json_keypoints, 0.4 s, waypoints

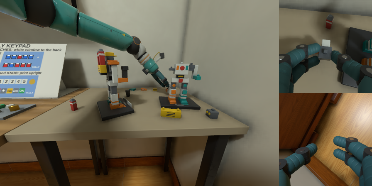R -127 -243 275, -62 -1 -78, 52 74 -42, 25, tips 0 -22 145, 12 21 147, -12 21 147. L 662 29 843, 24 -63 -74, -93 -36 1, 14, tips 0 15 145, 12 -16 146, -12 -16 146. Base. Head 16 17. Camera 183 26 938, 92 27 -29, 28 -96 0
{"right": {"points": [-52.1, -241.9, 368.7, -138.8, -259.7, 284.6, -115.2, -226.0, 265.4], "thumb": [0.0, -22.0, 145.5], "index": [11.5, 20.5, 146.6], "middle": [-11.5, 20.5, 146.6]}, "left": {"points": [633.7, 104.8, 931.1, 646.0, 22.4, 843.0, 678.0, 34.8, 842.6], "thumb": [0.0, 15.1, 144.8], "index": [11.5, -16.2, 146.5], "middle": [-11.5, -16.4, 145.9]}, "base": [0.0, 0.0, 0.000], "head": [0.283, 0.299]}

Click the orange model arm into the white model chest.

{"right": {"points": [-52.2, -241.9, 368.8, -139.0, -259.8, 284.7, -115.3, -225.8, 265.4], "thumb": [0.0, -21.4, 145.9], "index": [11.5, 20.6, 147.0], "middle": [-11.5, 20.6, 147.0]}, "left": {"points": [633.2, 106.6, 917.5, 652.7, 24.9, 831.3, 671.3, 32.2, 830.8], "thumb": [0.0, 4.1, 140.8], "index": [11.5, -4.2, 142.5], "middle": [-11.5, -7.8, 142.9]}, "base": [-0.1, 0.1, 0.000], "head": [0.282, 0.300]}
